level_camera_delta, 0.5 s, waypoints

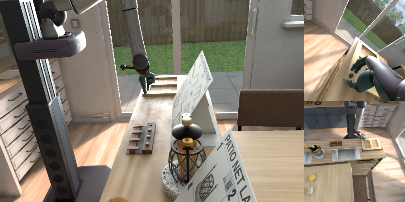R -74 516 1272, 1 100 4, 16 -4 99, 26, tips 15 26 124, 24 67 125, 6 68 125, -10 41 64, -22 40 57. Base. Camera 552, -3 42 91, 100 7 0

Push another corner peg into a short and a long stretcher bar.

R500471488500502500499t500500500i500501500m500500500r500499502l501499502 B500500500
